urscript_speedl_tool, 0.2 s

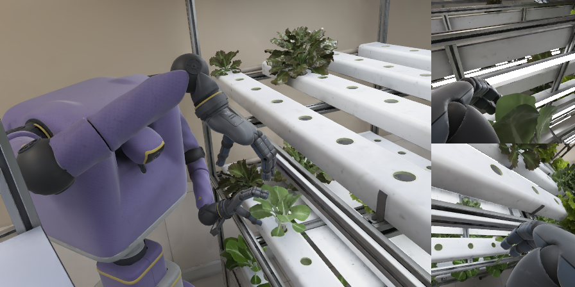R 19 314 588, -6 100 -1, 86 5 -51, 83, tips 17 -11 104, 26 92 107, 7 92 107. L 74 630 893, 93 19 -32, -18 98 4, 83, tips 18 17 101, 26 -91 107, 7 -91 107. Camera 1565, -5 41 91, 99 11 0

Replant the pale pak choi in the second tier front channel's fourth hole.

speedl(in_tool([0.000, 0.000, 0.000, 0.00, 0.00, 0.00]), a=5) # right
rq_move(0) # right
set_thumb([0.000, 0.000, 0.000]) # right
set_index([0.000, 0.000, 0.000]) # right
set_middle([0.000, 0.000, 0.000]) # right
speedl(in_tool([0.000, 0.023, 0.005, 0.00, 0.00, 0.00]), a=5) # left
rq_move(17) # left
set_thumb([0.000, 0.000, 0.000]) # left
set_index([0.000, 0.000, 0.000]) # left
set_middle([0.000, 0.000, 0.000]) # left
